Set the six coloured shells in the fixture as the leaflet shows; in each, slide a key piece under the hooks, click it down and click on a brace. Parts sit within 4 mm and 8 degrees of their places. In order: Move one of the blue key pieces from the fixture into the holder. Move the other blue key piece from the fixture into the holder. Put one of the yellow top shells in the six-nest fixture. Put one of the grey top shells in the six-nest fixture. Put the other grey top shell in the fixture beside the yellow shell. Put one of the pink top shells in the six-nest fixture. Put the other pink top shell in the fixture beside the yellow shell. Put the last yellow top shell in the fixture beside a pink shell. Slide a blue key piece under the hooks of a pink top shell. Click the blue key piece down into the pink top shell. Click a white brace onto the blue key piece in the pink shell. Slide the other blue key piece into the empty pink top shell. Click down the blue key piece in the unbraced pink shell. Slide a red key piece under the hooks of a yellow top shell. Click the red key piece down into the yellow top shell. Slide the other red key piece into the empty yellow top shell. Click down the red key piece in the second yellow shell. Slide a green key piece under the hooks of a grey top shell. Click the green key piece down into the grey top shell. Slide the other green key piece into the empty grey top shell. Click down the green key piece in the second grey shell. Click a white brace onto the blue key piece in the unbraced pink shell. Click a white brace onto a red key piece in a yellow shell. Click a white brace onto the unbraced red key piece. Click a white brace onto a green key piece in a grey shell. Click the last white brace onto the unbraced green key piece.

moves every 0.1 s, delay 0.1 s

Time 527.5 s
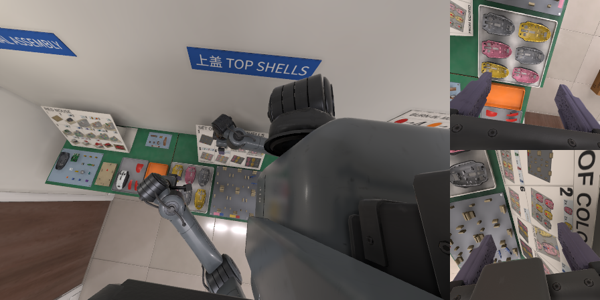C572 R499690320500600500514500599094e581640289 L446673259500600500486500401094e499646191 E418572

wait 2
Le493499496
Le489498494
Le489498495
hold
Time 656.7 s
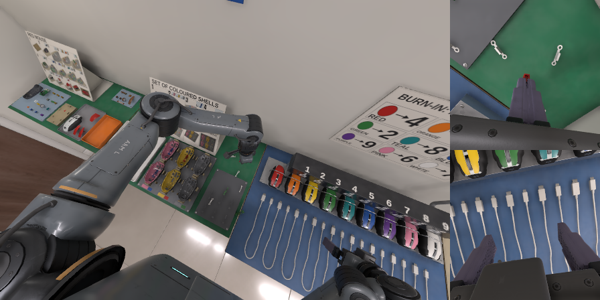C566 R607665224514594531591500458094e529651170 L522685317500600500490500599001e456584314 E525566

L443495488500539500500e452482510
L440495488500541500500e448481507
L440497487499542500500
L440498487499542501500
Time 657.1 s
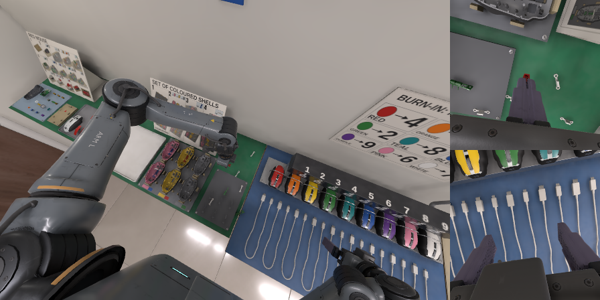C566 R607666224514594531591501458094e529651170 L495682312501600501552499586001e429575319 E525566

L441499487500542501500
L441501487500542500500
L440502487499542500500e440497484
L440504488500542500500e438505476
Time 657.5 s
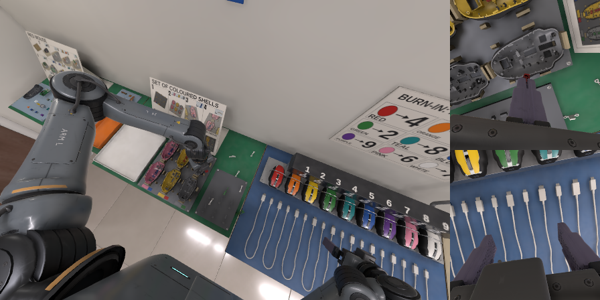C566 R607666224514594531591501458094e529651170 L472682307500600500589499545001e411572316 E525566

L441505488500542500500e437508469
L445506488500539501500e444509466
L452506490500534501500e452507466
L465505493500526500500e466503472
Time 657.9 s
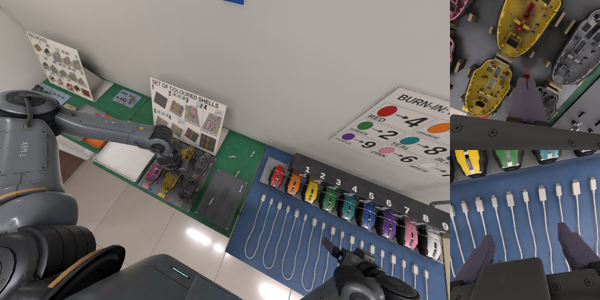C566 R607666224514594531591501458094e529651170 L446684301500600500599500484001e384575304 E525566

L477504495500517500500e480499482
L489510498500509500500
L497515500
L500511500
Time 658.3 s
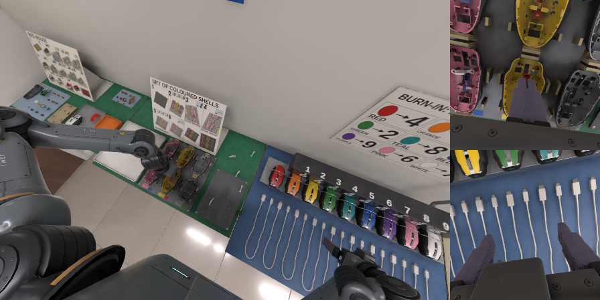C566 R607666224514594531591500458094e529651170 L435688299500600500590500457001e374576296 E525566

hold
hold
hold
L500503498503500499500
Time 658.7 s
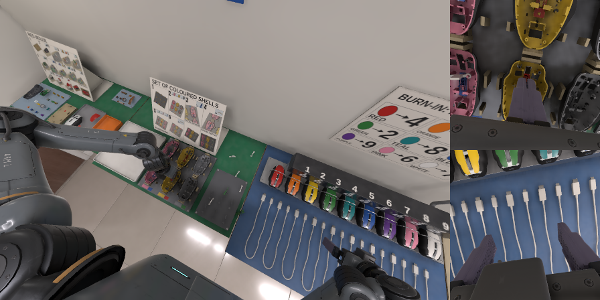C566 R607666224514594531591500458094e529651170 L435690299500600500590500457001e375576296 E525566

L499506497505500498500
L499506496504500498500
L499504498503500498500
L498503497
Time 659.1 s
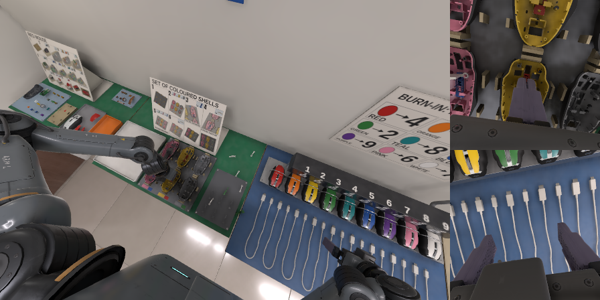C566 R607666224514594531591500458094e529651170 L435692298502600505590500457001e372577294 E525566

L497502495e494504493
L498501494498500501500e498505497
L497500494497500502500e500503500
L498500495496500502500
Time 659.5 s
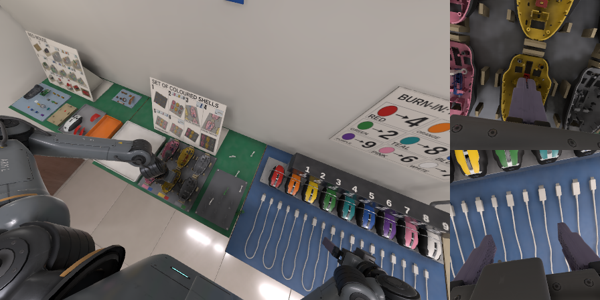C566 R607666224514594531591500458094e529651170 L433693296502600504590500457001e371579292 E525566

L497500494496500502500
L498501497
L500503499499500500500
hold
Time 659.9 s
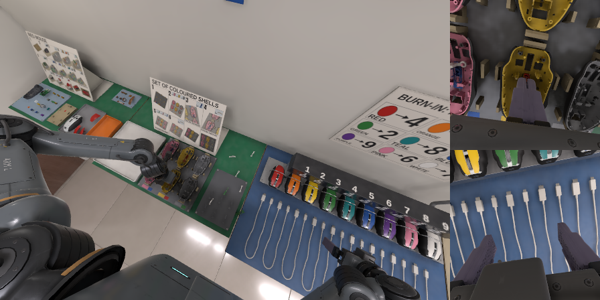C566 R607666224514594531591500458094e529651170 L433693294500600501590500457001e372579293 E525566

hold
hold
L500500500500500500510
L500500500500500500506
hold
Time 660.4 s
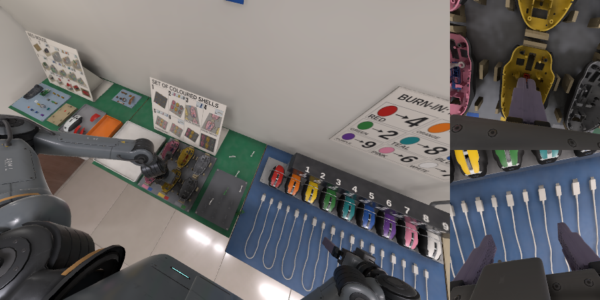C566 R607666224514594531591500458094e529651170 L433693294500600500590500457001e372580293 E525566

hold
hold
hold
hold
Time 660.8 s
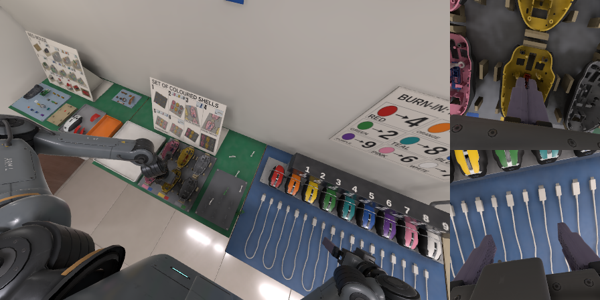C566 R607666224514594531591500458094e529651170 L433693294500600500590500457004e372580293 E525566

hold
hold
L500496500
L500493500
L499494498
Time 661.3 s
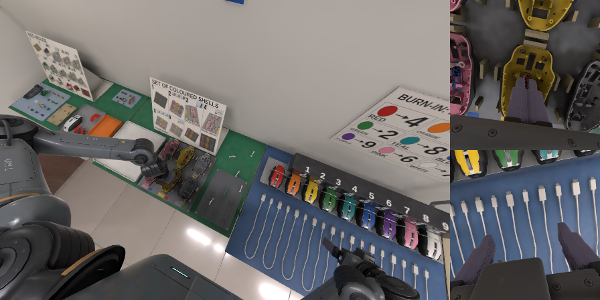C566 R607666224514594531591500458094e529651170 L433693294500600500590500457004e372579293 E525566

L500497495
L500500493
L500503493
L500505496
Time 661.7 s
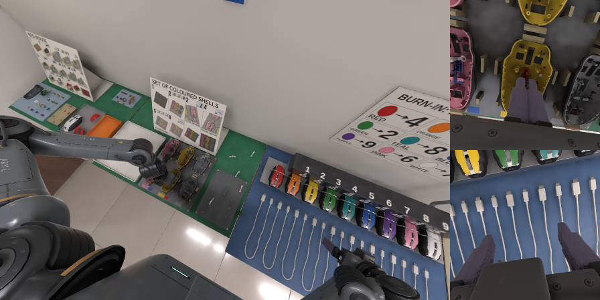C566 R607666224514594531591500458094e529651170 L433691292500600500590500457004e371579292 E525566

L500506499
L500508499
L500512499
L500512499
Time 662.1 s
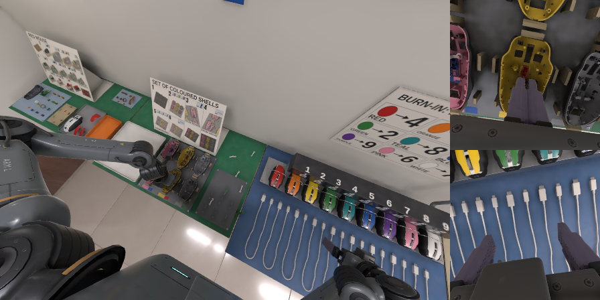C566 R607666224514594531591500458094e529651170 L433693291500600501590500457004e371580292 E525566

L500510499
L500504499
L500496499
L500490499
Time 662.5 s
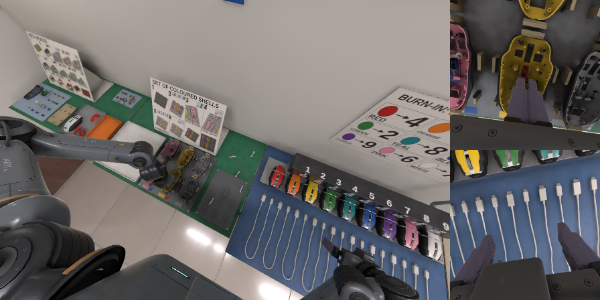C566 R607666224514594531591500458094e529651170 L433692291500600501590500457004e371580292 E525566

L500487500
L500492500
hold
L500500500
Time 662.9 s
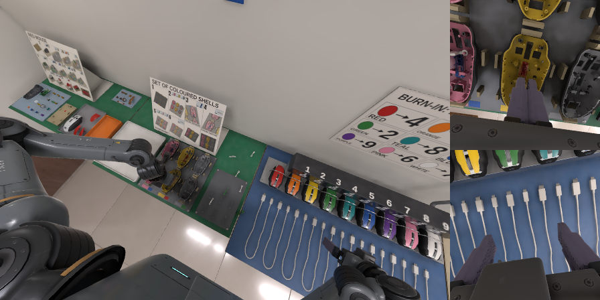C566 R607666224514594531591500458094e529651170 L433688291500600500590500457004e370578291 E525566

hold
L502499500500500500520
L515497497
L530495494500501500500
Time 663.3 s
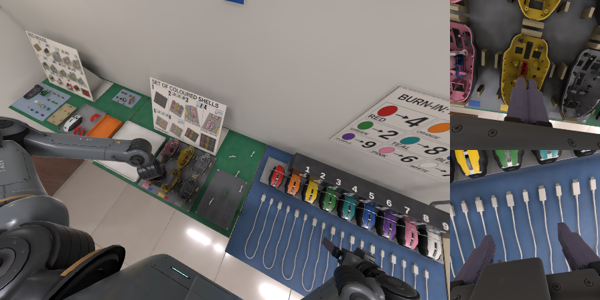C566 R607666224514594531591500458094e529651170 L434688291500600500590500457004e372579293 E525566

L544494492500502500500e543507536
L551494490500503500500
L554495490500503500500
L553497488500502500500
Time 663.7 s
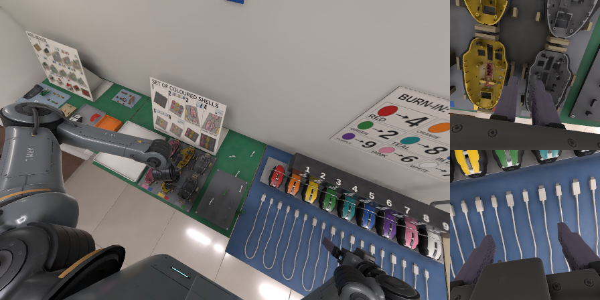C566 R607666224514594531591500458094e529651170 L453685287500600500589500454024e394583309 E525566

L554499488500502501500
L554501489500503500500e567508518
L554503490500503500500e564508511
L552504490500502500500e560510504
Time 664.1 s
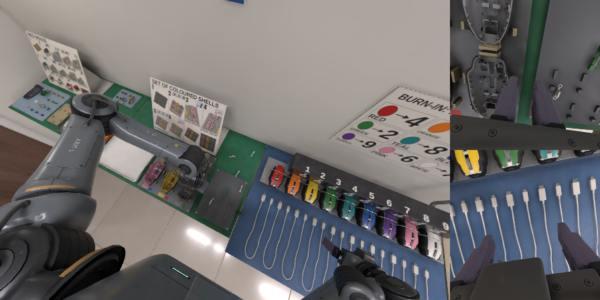C566 R607666224514594531591500458094e529651170 L474685282500600500587500451024e416586316 E525566

L549505490500502500500
L543506491500502500500
L532505493
L521503496500501499500
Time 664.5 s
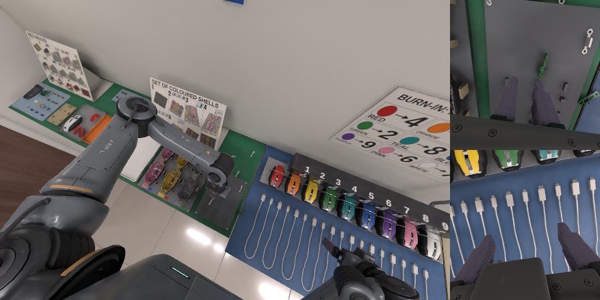C566 R607666224514594531591500458094e529651170 L496688278499600500585501448024e440591316 E525566

L510502499
hold
L500500500500500500500
hold
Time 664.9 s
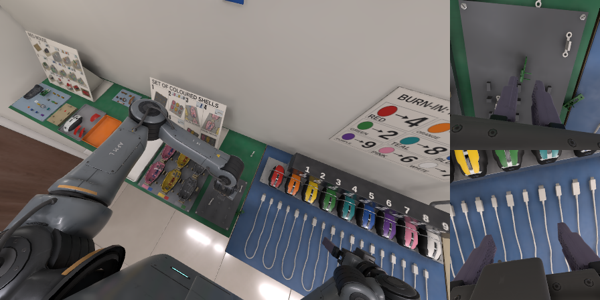C566 R607666224514594531591500458094e529651170 L502689277500600500585500447024e446592315 E525566

L500500502
L502501514500499500500
L504504524
L503511518500499500500
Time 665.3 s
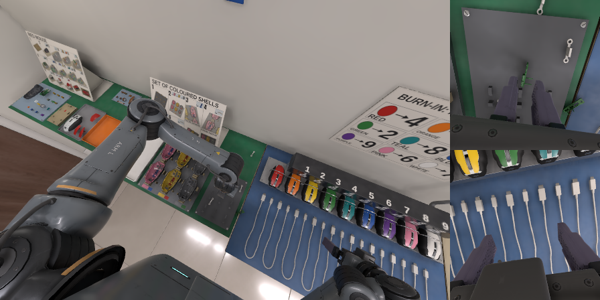C566 R607666224514594531591500458094e529651170 L502689281500600500585500448024e445592315 E525566

L501517506
L500517499
L499512499
L498505502
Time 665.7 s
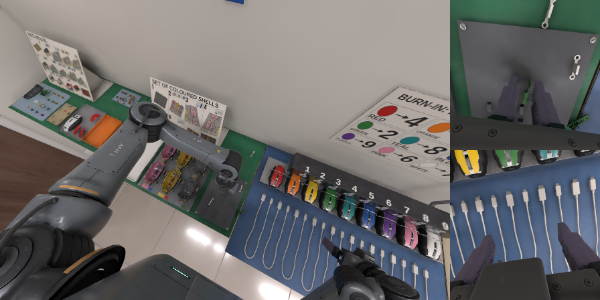C566 R607666224514594531591500458094e529651170 L503695284500600500586500449024e444594314 E525566

L495501504
L493500504
L493500504
L494500504
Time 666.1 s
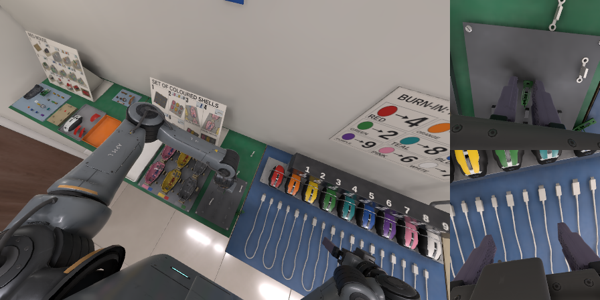C566 R607666224514594531591500458094e529651170 L500696285500600500586500449024e441595314 E525566

L495500503
L502498498
L508496494
L506497493
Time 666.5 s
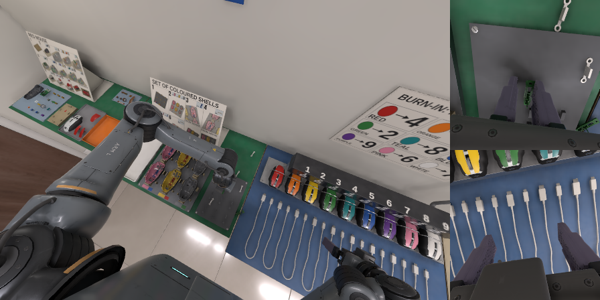C566 R607666224514594531591500458094e529651170 L500696285500600500586500449024e440594315 E525566

L499499492
L493500490e500498501
L493500489e499499501
L496500493
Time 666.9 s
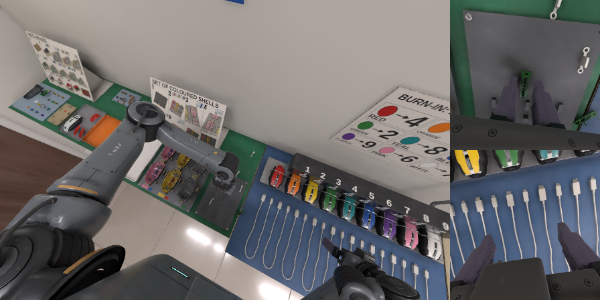C566 R607666224514594531591500458094e529651170 L499695281500600500586500449024e442594315 E525566

L499500497
hold
L500500500
L500500500500500500476
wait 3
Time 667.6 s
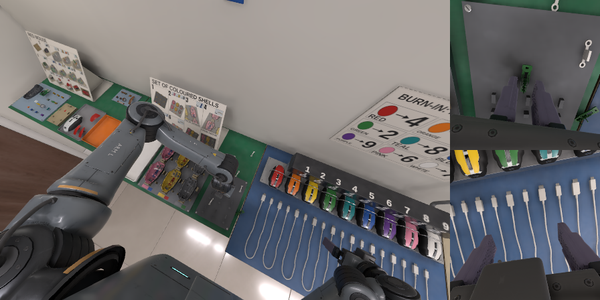C566 R607666224514594531591500458094e529651170 L499695280500600500586500449024e442595314 E525566

hold
hold
L500499500
L500493500
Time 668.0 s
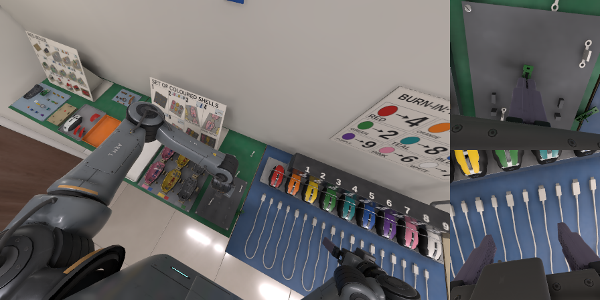C566 R607666224514594531591500458094e529651170 L499695280500600500586500449001e442595314 E525566

L500485500
L500479501
L499477501500498500500e502480505
L496484506500487500500e498478506
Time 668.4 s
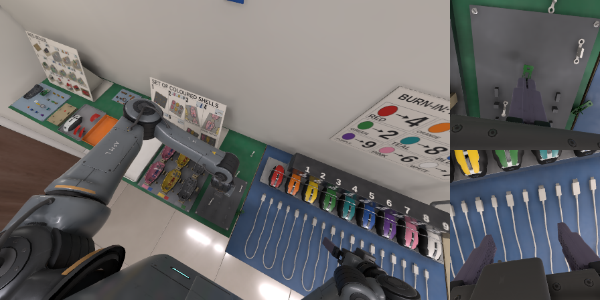C566 R607666224514594531591500458094e529651170 L499688280500600500586500449001e442589316 E525566

L492492511499474500500e490488503
L489495516499462500500
L487495519500455500500
L486496520500453501500
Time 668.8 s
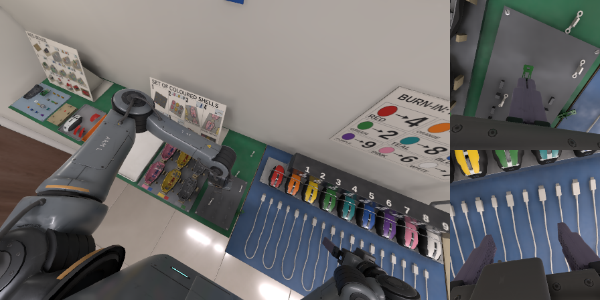C566 R607666224514594531591500458094e529651170 L496684284500600500599500483001e437586317 E525566

L486497520500453501500e480498500
L487498521500452500500e483490501
L487498521500452500500e480490501
L487498521500453500500e480499498
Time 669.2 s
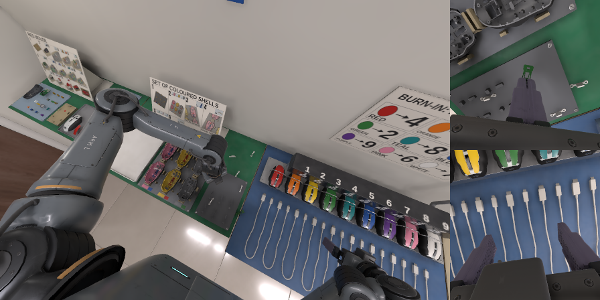C566 R607666224514594531591500458094e529651170 L490682294500600500585500553001e427584318 E525566

L487500520500452500500e479502497
L486501520500452500500e481503496
L486501520500453500500e482502496
L486502521500453500500
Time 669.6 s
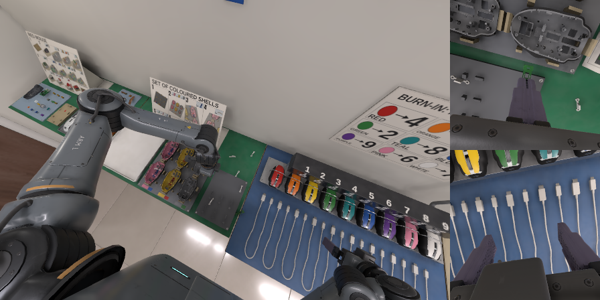C566 R607666224514594531591500458094e529651170 L483682304500600500518500598001e416584316 E525566

L487503521500452500500
L487503520500452501500
L487503520500453501500
L487505519501456500500e488502496
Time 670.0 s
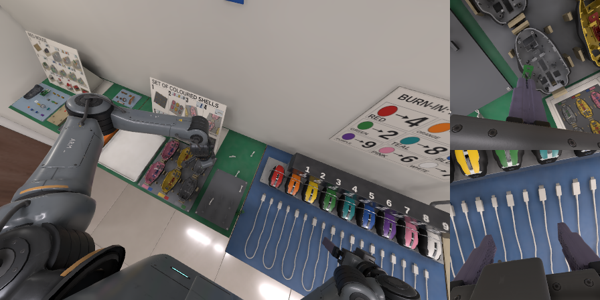C566 R607666224514594531591500458094e529651170 L478683312500600500456500590001e411586314 E525566

L489505516501462500500e490501497
L492503512500472500500
L495504508500481500500
L498509504500490500500
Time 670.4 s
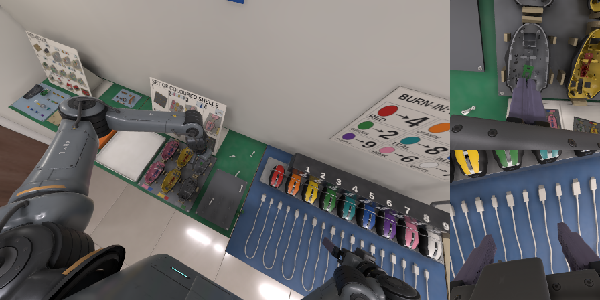C566 R607666224514594531591500458094e529651170 L473685319500600500414500551001e407587313 E525566

L499515501
L500511499
hold
hold
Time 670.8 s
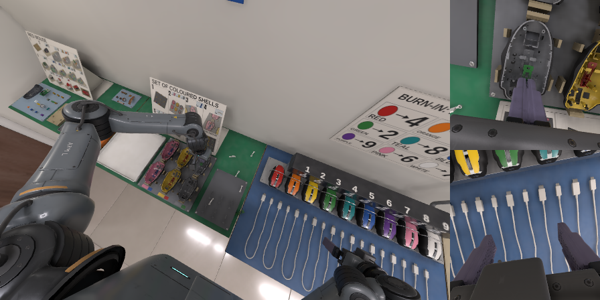C566 R607666224514594531591500458094e529651170 L472690320500600500410500543001e407590312 E525566

hold
L501503500503500498500
L502506500505500497500
L500506498504501498500
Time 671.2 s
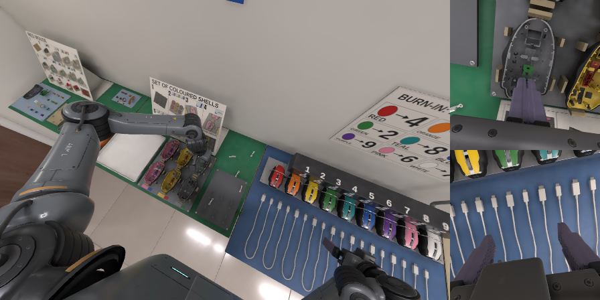C566 R607666224514594531591500458094e529651170 L473691320502600504410500543001e405590312 E525566

L499504498503501499500
L498503497
L497502495
L497501494498500501500
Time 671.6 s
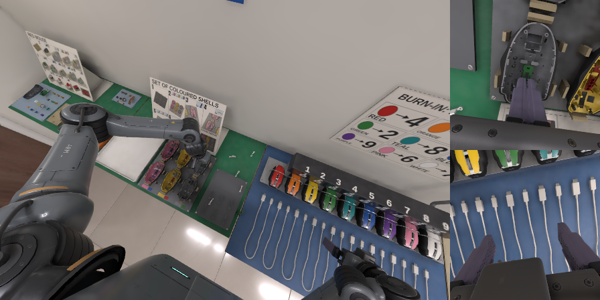C566 R607666224514594531591500458094e529651170 L472692319503600506410500544001e404591311 E525566

L497500494496500501500
L498500494496500502500
L498501494496500502500
L499502497
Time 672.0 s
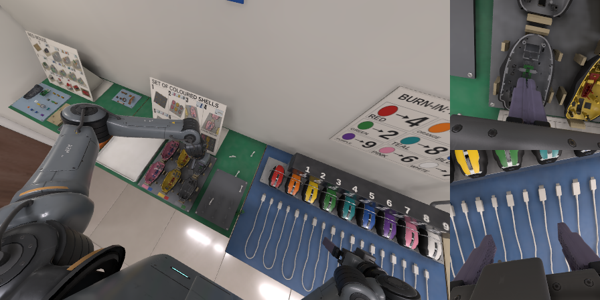C566 R607666224514594531591500458094e529651170 L471692316501600501410500544001e404591311 E525566

L499503499
hold
hold
hold
L500500500500500500510
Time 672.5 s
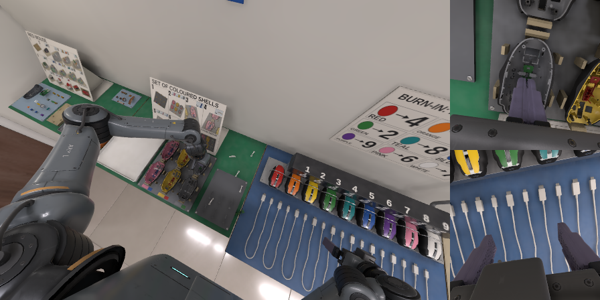C566 R607666224514594531591500458094e529651170 L471693316500600500410500544001e405592311 E525566

L500500500500500500506
hold
hold
hold
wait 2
